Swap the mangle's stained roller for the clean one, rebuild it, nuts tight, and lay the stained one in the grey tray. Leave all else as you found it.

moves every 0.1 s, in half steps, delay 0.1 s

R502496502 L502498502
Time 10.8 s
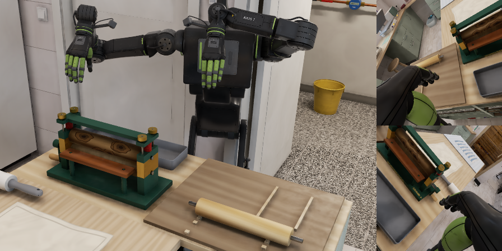C525 R410635643500600500486500401096t515488623i521606624m504606625r487607622l472604602e404636723 L522625613500600500513500599096t515512623i521394624m504394625r487393622l472396602e600590629

R502486502
R502470502
R502462502
R503464503
R503476503
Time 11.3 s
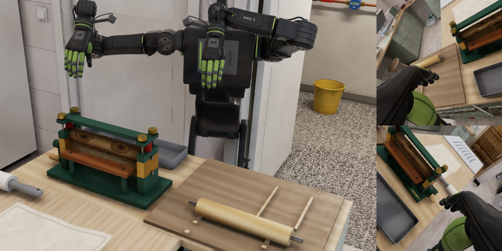C525 R410628643500600500486500401096t515488623i521606624m504606625r487607622l472604602e403629723 L522625613500600500513500599096t515512623i521394624m504394625r487393622l472396602e600590629

R502488502
hold
hold
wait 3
R505496503
R505494505
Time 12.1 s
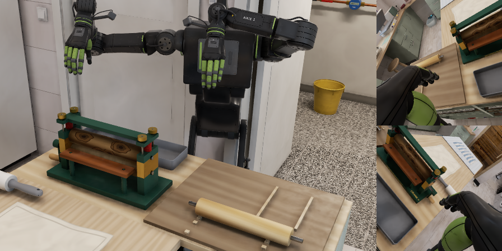C525 R411627643500600500486500401096t515488623i521606624m504606625r487607622l472604602e403628723 L521625613500600500513500599096t515512623i521394624m504394625r487393622l472396602e600590629

hold
hold
hold
B503499496
B511496483
B521491465
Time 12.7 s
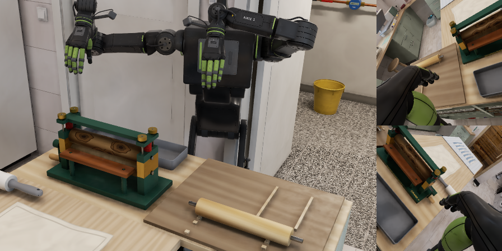C525 R410626644500600500486499401096t515488623i521606624m504606625r487607622l472604602e403628724 L521625613500600500514500599096t515512623i521394624m504394625r487393622l472396602e598590626

B531487450
B537484441
B540483437
B538484438
R506496504 B533486446
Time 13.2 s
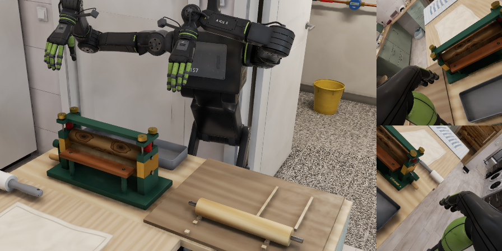C525 R385627654500600500466500406096t515488623i521606624m504606625r487607622l472604602e395628736 L487626601500600500533500594096t515512623i521394624m504394625r487393622l472396602e564590598

B525489459
B514494477
hold
hold
hold
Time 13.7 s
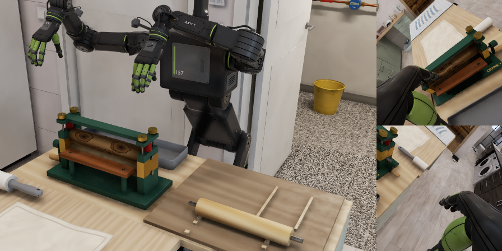C525 R375627662500600500456500410096t515488623i521606624m504606625r487607622l472604602e393628741 L471625599500600500543500590096t515512623i521394624m504394625r487393622l472396602e551590590

hold
hold
hold
hold
hold
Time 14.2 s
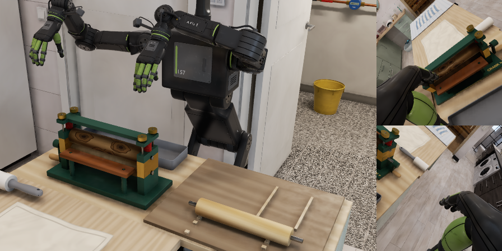C525 R375627662500600500456500410096t515488623i521606624m504606625r487607622l472604602e393628741 L471626599500600500543500590096t515512623i521394624m504394625r487393622l472396602e551590590

hold
hold
E506507
E526527
E551552
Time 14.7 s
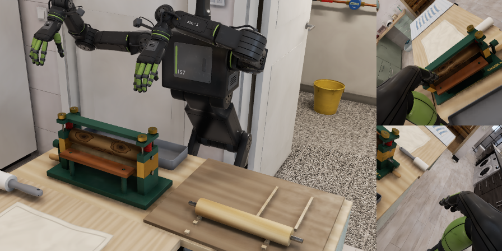C525 R375627662500600500456500410096t515488623i521606624m504606625r487607622l472604602e393628741 L471625599500600500543500590096t515512623i521394624m504394625r487393622l472396602e551590590

E565566
E558559
hold
hold
hold
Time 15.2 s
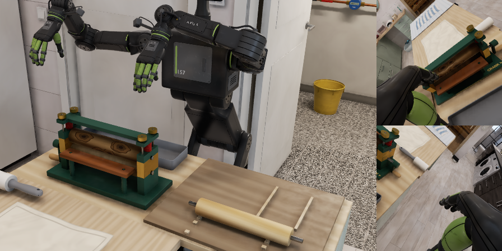C525 R375627662500600500456500410096t515488623i521606624m504606625r487607622l472604602e393628741 L471625599500600500543500590096t515512623i521394624m504394625r487393622l472396602e551590590

hold
hold
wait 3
Li498500500m500512501r500507501l500501500
Li496500500m500543488r500533498l502518507
Li495500500m501559464r502562474l505549500
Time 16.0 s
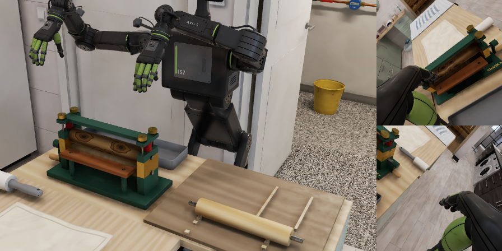C525 R375627662500600500456500410096t515488623i521606624m504606625r487607622l472604602e393628741 L471625599500600500543500590095t515512623i519394624m504410625r487404623l472400604e551590590

Lm502545454r502556453l507563475
Li498500500m502521464r503533451l505546453
Lm501505484r502508471l503518460
Lm501502493l500501479
Lm500501495l501500496
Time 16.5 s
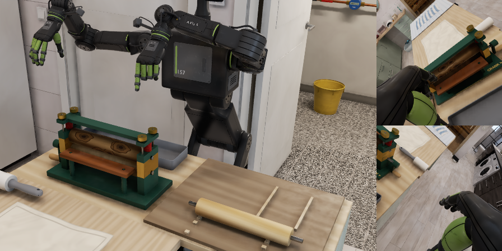C525 R375627662500600500456500410096t515488623i521606624m504606625r487607622l472604602e393628741 L471625599500600500543500590072t515512623i516395624m506456578r490461570l478462563e551590590

Rm500499500 Lr500499496l501499496
Ri498500500m500488501r500494501l500499500
Ri496500500m500457488r500467498l502482507 Lr500500498l500500499
Ri495500500m502442464r502438474l505451500 Lr500500499l500500499
Rm502455454r502444453l507437475
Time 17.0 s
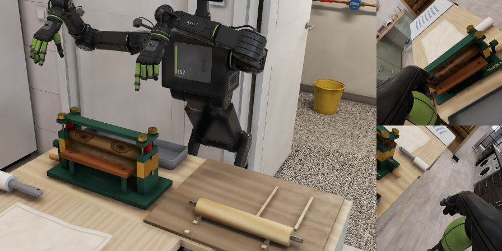C525 R375627662500600500456500410082t515488623i518606624m504565614r487572619l473584609e393628741 L471625599500600500543500590071t515512623i516395624m506457574r490460567l479461560e551590590

Ri498500500m502479464r503467451l505454453 Ll500499500
Rr502492471l503482460
Rm500498493l500499479
Rm500499496l501500496
R506498490498502499500t500510501i499490501r500501496l501501496 L503500489503502503500t500490501i499510501
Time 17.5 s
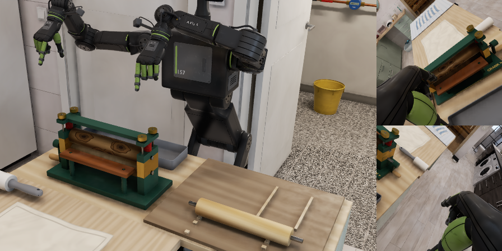C525 R375627662500600500456500410072t515488623i516605624m506544576r490539570l478538562e393628741 L471625599500600500543500590071t515512623i516395624m506457574r490460566l479461560e551590590

R513498468495508495500t500512501i499489501 L506500466507504511500t500488501i499511501
R524498438489516490500t500513501i500487501l500501498 L510502434513508519500t500487501i500513501
R535496411482524486500t500512500i500487500 L512504400519512528500t500488500i500513500
R541498391477528481500t500513500i500487500 L513504379523514535500t500487500i500513500
R542498380474530480500t500513500i500488500 L513506369526516539500t500487500i500512500
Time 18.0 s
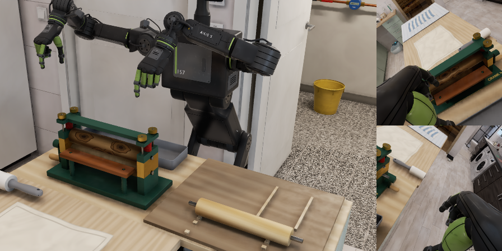C525 R382627643510599487442495419043t515506624i515585625m506543575r490540567l479539560e394609740 L472626579481597515551497586043t515494624i515415625m506457574r490460566l479461560e566604584

R542500378472532478500t500512500i500488500e507396447 L511506363527516541500t500488500i500512500e550570494
R544500378472534478500t500510500i500495500e509410428 L511508363527514541500t500490500i500505500
R544500378472534478500t500502500i500495500e511418413 L510506374524514539500t500498500i500505500
R545498375470532479500t500502500e516428399 L508508391521512534500t500498500
R547498375470532479500m500500499e520440390 L507512414515510527500
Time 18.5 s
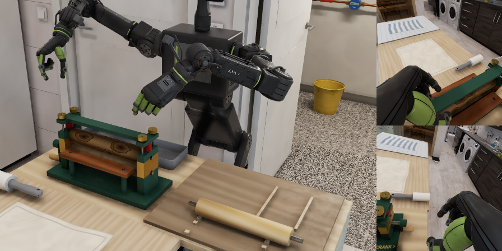C525 R394627608521589460419492441026t515518624i515575625m506543575r490540567l479539560e397584720 L474628545454579541563497577026t515482624i515425625m506457574r490460566l479461560e571620583

R548500377472532478500t501514498i502486498m500500498r500500498l500500498e524456381 L505528437511508520500t501486498i502514498m500500498r500500498l500500498
R548500385474530480500t500504499i500495499m500500499r500500499l500500499e522474383 L504536460507504513500t500496499i500505499m500499500r500500499l500500499
R541500399477526483500t500499500i500501500m500500501l500500501e514502398 L504538483504502507500t499500500i500498500m500500501
R532506420480520486500t499494501r500500501l500500501e508516416 L501528498i499493501r500500501l500500501
R524522440485516489500i499505501e507520430 L502514501m500500501
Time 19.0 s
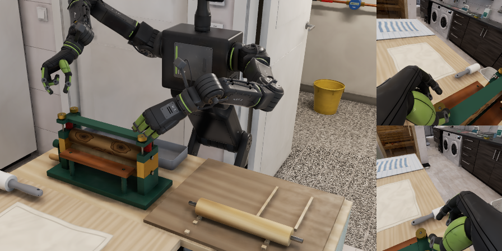C525 R405629578523575438407498464021t515521624i516571625m506543574r490540566l479539560e402579692 L474637535448570548567499574021t515478624i516428625m506457574r490460565l479461559e566627582

R515532461490512492500 Lt500502500
R508538482
R503530495496502499500
hold
hold
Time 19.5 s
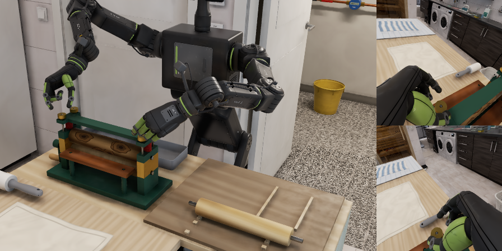C525 R407637572522571433405500469023t515520624i515573626m506543575r490540566l479539560e402583684 L474638535448571548567500574023t515480624i515427625m506457574r490460566l479461560e566627582

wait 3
R500498502
R499498502 L501496504
L501496506
hold
hold
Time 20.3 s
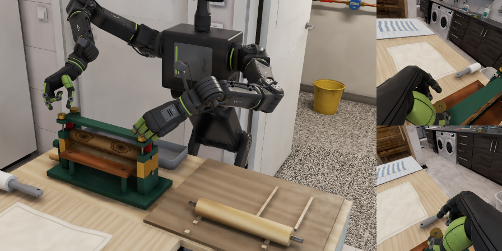C525 R406637572522571433405500469023t515520624i515573626m506543575r490540566l479539560e402583684 L474637535448571547567500574023t515480624i515427625m506457574r490460566l479461560e567627582

hold
R504514501 L502510501
R506528500 L502522501
R506532500 L505526503
R506524499 L505522503
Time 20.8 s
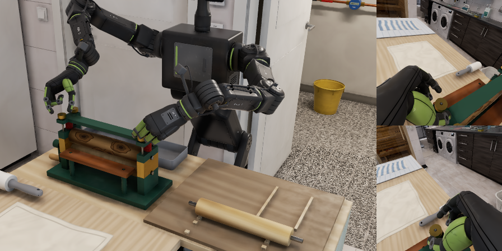C525 R407642572522571433405500469023t515520624i515573626m506543575r490540566l479539560e401585683 L475642535448571548567500574023t515480624i515427625m506457574r490460566l479461560e567629583

R506512500 L503510503
hold
R501498504
hold
Rt500506500i500495500 Lt500495500i499504500
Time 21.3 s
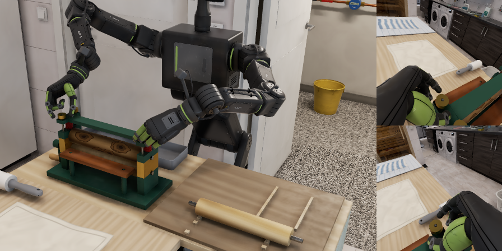C525 R408644572522571433405500469023t515520624i515573626m506543575r490540566l479539560e401586682 L475643535448571547567500574023t515480624i515427625m506457574r490460566l479461560e568630583

L500500502
R502500501t500506500i500494500 Li500505500
Rt500505500i500494500 Lt500496500i500505500
Rt500504500i500494500 L503498503i500505500
R501498504t500504500i500494500 Lt500497500i500505500
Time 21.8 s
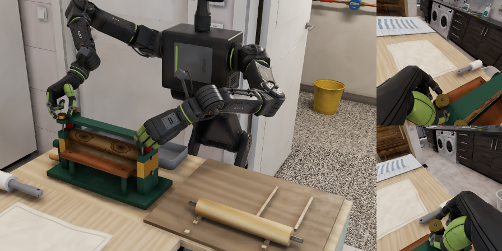C525 R408644572522571433405500469013t515527625i515567626m506543575r490540566l479539560e401586682 L475643535448571547567500574014t515474624i515433626m506457574r490460566l479461560e568630583

Rt501509498i501490497m500500499r500500499 Lt500497500i500501500
Rt502526490i504473489m500500497r500500497l500500498 Lt500497500
Rt505540481i508461479l501500497 Lt500496500
Rt503533486i506468485m500500497r500500497 Lt501500500i500503499
Rt502524491i504476490m500500497r500500497l501501497 Lt502484495i503520494m500500498r500500498l500500499
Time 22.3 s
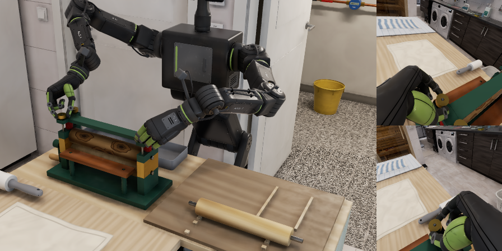C525 R408644573522571433405500469008t515530624i515563625m506543572r490540563l479539557e401586682 L475643536448571547567500574011t515471624i515433626m506456574r490460566l479461560e568631583

Rt503526490i505473489m500500497r500500497 L500498502t504468486i507536484m500500497r500500497l500500497
Rt504531487i506469486m500500497r500500497l500500498 Lt506457477i510545474m500500497l501500497
Rt505535483i507465482m500500497r500500497l500500498 Lm500500497r500500497
Rt505539480i508462479m500500497l500500498 Lm500500497r500500497l501499498
Rt506542477i509459475m500500497r500501497l500501498 Li510544474m500500497l500500498
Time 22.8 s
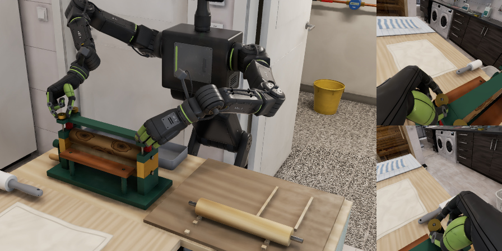C525 R408644573522571433405500469008t515531624i515563625m506543567r491540559l479540554e401586682 L475643536448571548567500574007t514468623i515435625m506456570r491460562l479460556e568631583

Rm500500497l500501498 Lm500500497r500500497l500500498
R501496496500492500500m500500497 L502498501500490500500i510545473m500500497r500500497l500500498
R500496492500476500500m500501498r499501499l500501499 L505498503500476500500
R500498490500466500500 L505500503500466500500m500500497r500499498l500499498
R500498490500462500500 L505500503500462500500
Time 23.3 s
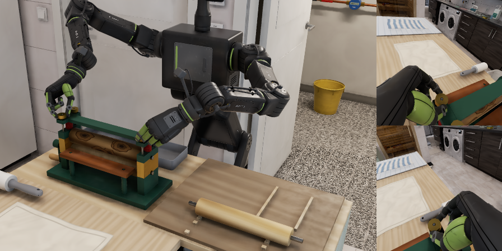C525 R407644573531571437410501457008t516531624i515563624m506544563r490541557l478541551e400587685 L475643536441571539555500583006t512467623i515434625m506456566r491460558l479460553e574631583

R501498489500460500500i509460476m500501499r500502499 L505500503500462500500
R506498490500460500500 L504502501500464500500t511462479i510547472m500499498r499499498l500499498
R508494490498468500500i508461478 L504502499500470500500e524486504
R510494489496482501500
L505500497498494500500t513463480r500498499
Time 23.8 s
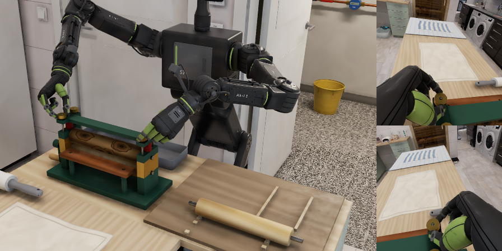C525 R406644573546571447425500434009t517530624i516562624m506545562r490543556l478542551e400585686 L475643537434571523532500595006t510465622i516433626m506455563r490459556l478458551e580628584

hold
Rt503543476
R512494491500492500500e495510497 L503502497500494500500
R512496489500484500500e484532500 L504502499500484500500
R513496486498476500500e472556503 L502502501500476500500
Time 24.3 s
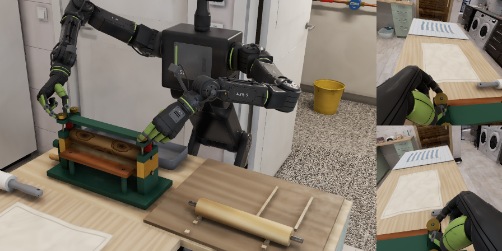C525 R406644572549571450428500431009t516530624i516562624m506545562r490543556l478542551e399588686 L475643537432571519527500596007t513466623i515433625m506455563r490457556l478458551e581628584

R513496486498470500500e467574502 L501502504500472500500
R513498486500464500500e476572494 L501502504500468500500
R514500488500460498500e491546482 L501500506500464500500
R514500488498460499500e505516470 L501500506502462500500
R514498490498466500500t507540478i509459476e511502468 L501500504502470501500
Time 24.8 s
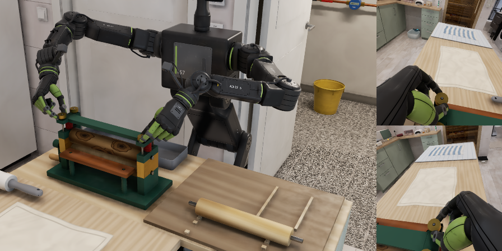C525 R406644572562571467452501412007t513532623i515563624m506545562r490543556l478542551e394601684 L475644537430571497496501600007t516467623i515434625m506455563r490457556l478458551e580627584

R516498492e507500480 L502500501500484502500
R517498494498494500500e502502493 Li510546474
Re502500491
hold
hold
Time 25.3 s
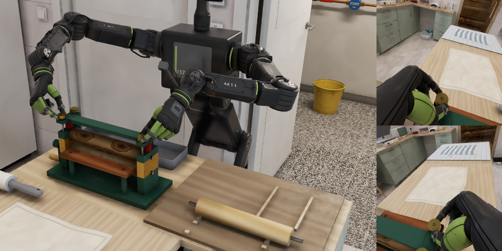C525 R406644572564571471459501409007t513532623i515563624m506545562r490543556l478542551e395600682 L475644537430571491489501599007t516467623i515434625m506455563r490457556l478458551e579627584

R517498494t505524491i505475490 L502498501t503476491i505528490
R517496494t500502499i500497499 L502498500501502498500t500498499i500503499
Rt500498500i500502500 L500498500498512490500t500502500i500498500
R517496496t501497500i500504500 L500498500494524483500t500503500i499495500
R516498496506506509500t502490500i500509500m500500502r500499502l500499501 L498496499489536472500t500510500i500492500m500501502r500501502l500501501
R512498499515514519500t504490501i500511500m500499507r500497503 L497492497485546465500t499512500i500491500m500501506r500502504l500501504
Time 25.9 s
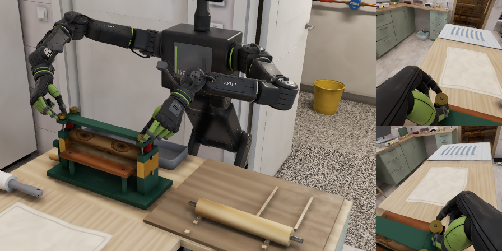C525 R408643571564572472459501409014t511527623i515567625m506545562r490543556l478542551e396598682 L475644536436577497501505600012t516470623i515431625m506455563r490457556l478458551e578624583

R508496500519518526500t504491501i500506500m500499508r500498506l501498505e534436481 L498492499483546463500i501497500m500502507l500501503
R505492503522520530500t502497501i500501500m500498508r500500505l500500504e542438477 L498494500484542467500t498506501i500501500m500501507r500501506l501502505
R505492503524522531500t501501501m500500505r500500504l500499503e535458475 L496494501486540467500i500503500m500500505r500501505l500500503
R507492502524522531500m500500504l500500502e518490475 L496496501486538468500m500499504r500500504l500500503
R506494499524522529500r500500502e501524471 L496496501487536472500t497501501r500500502l500500503
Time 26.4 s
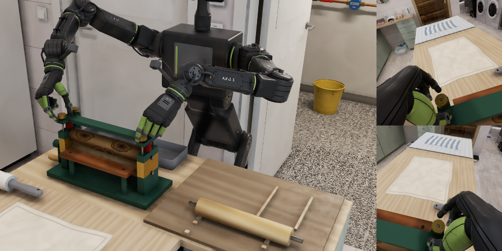C525 R409643571539590478443505418025t515519624i515574625m506543572r490541563l478540556e404585677 L475643536466594506543510590024t516481624i515427625m506457572r490460563l478460556e571617583

R501496498522522530500t500501500r500500502l501500502e493552463 L496496501489534474500t498499500r500500502l500500502
R498496500519522528500r500500502e490566461 L496496499489534472500
R497496505511514518500l500500502e493550473 L496496501487536472500t500498500r500500502l501500501
Rr500499501 L497494503488530478500t501499500l501501501
R501496506500500502500r500499501 Lt501499500
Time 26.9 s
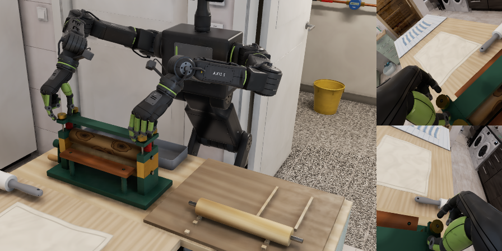C525 R408643571516598488429503430023t515520625i515574625m506544574r490541565l478540559e402596671 L474643536492600503572504570024t514480625i515427625m506456574r490460566l478460559e562613583

Rl501499501
L502498501500500500500
L502498501
hold
hold
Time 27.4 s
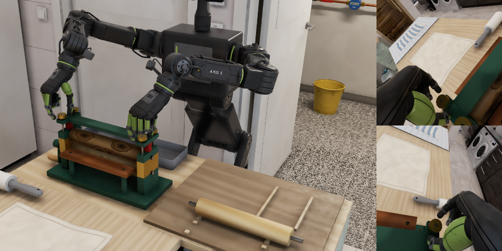C525 R408643571515598489429503430023t515520625i515574625m506544574r490540566l479539560e402596671 L474643536495600502574502567023t515480624i515427625m506456574r490460566l479461560e561613583

R500474502e501502496
R501448504e503500495
R502434508500500498500e503496497
R502434516
R500448535495496497500e492476533
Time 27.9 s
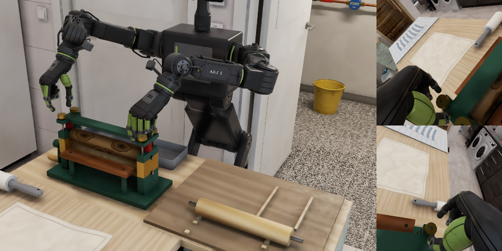C525 R408632572516598488429503429023t515520625i515574625m506544574r490540566l479539560e402594671 L474643536495600502574502567023t515480624i515427625m506456574r490460566l479461560e561613583

R499466556492494494500e481472563
R499484581491492490500e471476590
R499494601488490486500e466482613
R498500618485488483500e463508633
R499502630485488481500e462544644
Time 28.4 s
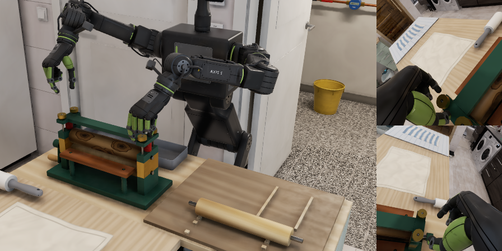C525 R407626591525595481434503424023t515520625i515574625m506544574r490540566l479539560e394590699 L474642536495600502574503567023t515480624i515427625m506456574r490460566l479461560e561613583

R500502634485486481500e469574642
R499500630485486483500
R501500613488488484500i500500501
R503500594489490488500
R503500569492492492500
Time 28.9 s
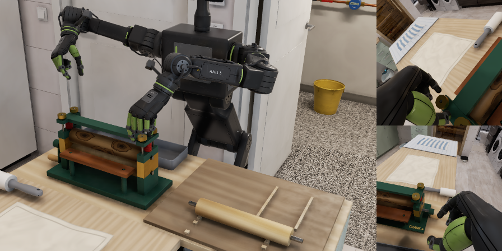C525 R408627624542586472443501418023t515520625i515574625m506544574r490540566l479539560e391611733 L474642536495600502574502567023t515480624i515427625m506456574r490460566l479461560e561613583

R501498547496494493500i500499500
R500498525499496496500
hold
hold
hold
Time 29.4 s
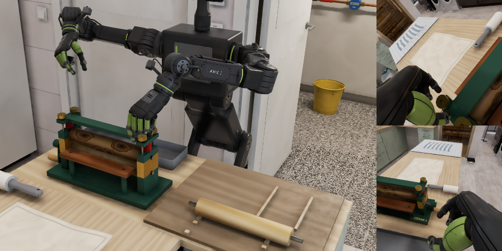C525 R408627633546584471447500415023t515520625i515574626m506544574r490540566l479539560e392617738 L474643536495600502574502567023t515480624i515427625m506456574r490460566l479461560e561613583

hold
hold
R504496501
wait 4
R502498501
R500498502
R497498505500502500500
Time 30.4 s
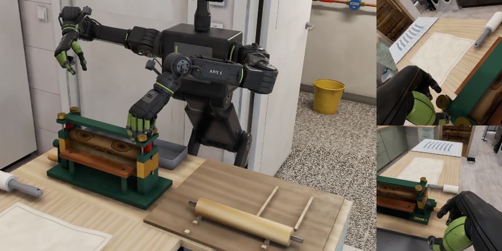C525 R408627633546584471447500415023t515520625i515574626m506544574r490540566l479539560e392617738 L474643536495600502574502567023t515480624i515427625m506456574r490460566l479461560e561613583

R495500505500504500500
R493500506500504500500
R491498506500504500500
R487498507500506498500
R488500509500508498500
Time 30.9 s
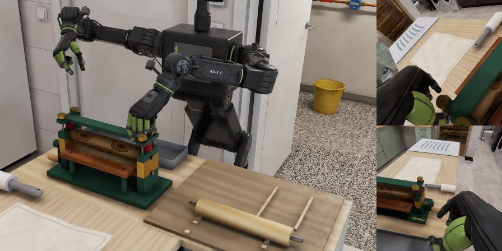C525 R405627634546583469444501417023t515520625i515574626m506544574r490540566l479539560e393619740 L474643536495600502574502567023t515480624i515427625m506456574r490460566l479461560e561613583

R488502509500506498500
R488502509500506498500
R485502508501508498500
R485502508501508498500
R487504507500506498500e503510503
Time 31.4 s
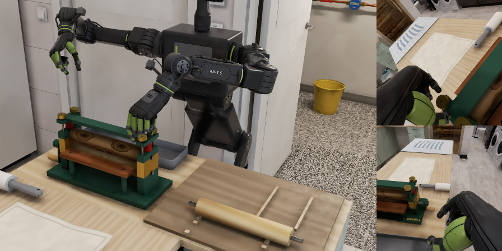C525 R400628636546582466438502421023t515520625i515574626m506544574r490540566l479539560e393621742 L474643536495600502574502567023t515480624i515427625m506456574r490460566l479461560e561613583

R489504505499506496500e500522498 Le500502500
R490506502499506496500e499526494 Le498498500
R490504500499506494500e497524488
R493510498500506494500e497526486
R496510493500504494500e495526489
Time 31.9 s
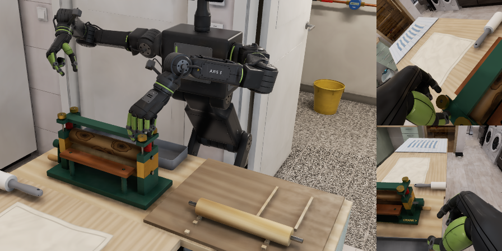C525 R397630637547580463434504425023t515520625i515574626m506544574r490540566l479539560e393627741 L474642536495600502574502567023t515480624i515427625m506456574r490460566l479461560e561612583

R500508492501502496500e495520487
R504506491501500496500e495518487
R505502486499500496500e495514479
R508506484e495516479
R512502481502498500500e493514471
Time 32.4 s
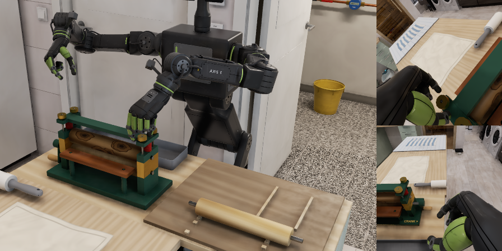C525 R396632633550578463433508426023t515520625i515574626m506544574r490540566l479539560e392632736 L474642536495600502574503567023t515480624i515427625m506456574r490460566l479461560e561612583

R516502480e492510467
R515498478502498500500e491502471
R519498477502496500500e491502465
R519492477503496503500e491500463
R520492474503496505500e491494465
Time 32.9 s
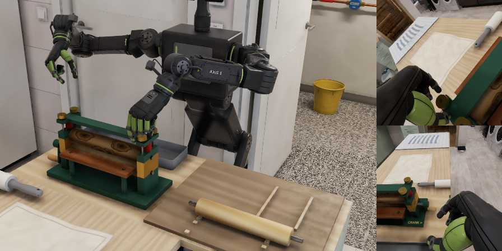C525 R400633627552579466436510424023t515520625i515574626m506544574r490540566l479539560e389633727 L474642536495600502574502567023t515480624i515427625m506456574r490460566l479461560e561612583

R520492474503496505500e492492467
R521490476501494506500e493488465
R519488479502496508500e494486467
R518488481504496509500e494480468
R516486484504496509500e495476472
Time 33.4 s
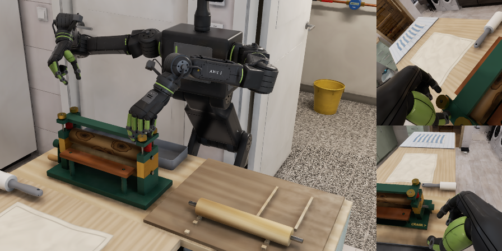C525 R404631621548583471438508422023t515520625i515574626m506544574r490540566l479539560e387629719 L474643536495600502574502567023t515480624i515427625m506456574r490460566l479461560e561613583

R517486484502498510500e496476476
R515486484502498510500e497478472
R513486486504498509500e496478476
R510486489504500509500e497478478
R508486492502500510500e500480484 Le498498500
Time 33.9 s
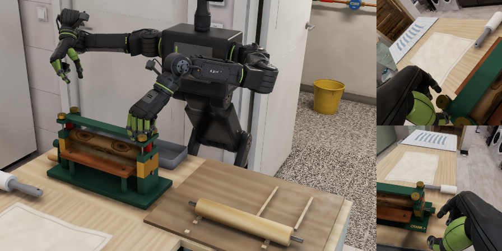C525 R407629616541588475439506421023t515520625i515574626m506544574r490540566l479539560e387623712 L474643536495600502574502567023t515480624i515427625m506456574r490460566l479461560e561613583

R507486494502500510500e500480485
R507488494502500508500e500484485
R507490494502500508500e500484492
R505492497501500506500e500486494
R504490499501502504500e500490494
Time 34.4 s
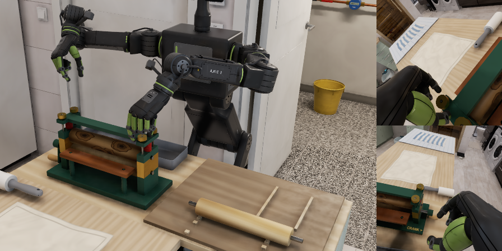C525 R408626614534591477439503421023t515520625i515574626m506544574r490540566l479539560e387618710 L474643536495600502574502567023t515480624i515427625m506456574r490460566l479461560e561612583

R504492499501502504500e500490494
L502498501
hold
R502498501
hold
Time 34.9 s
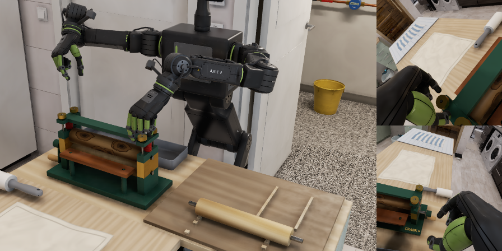C525 R408625614532592477438502422023t515520625i515574626m506544574r490540566l479539560e387616709 L474643536495600502574502567023t515480624i515427625m506456574r490460566l479461560e561612583

hold
R504498476503504505500
R506498449509508512500
R506500418515512517500
R507500395520516522500
R508502383520518524500
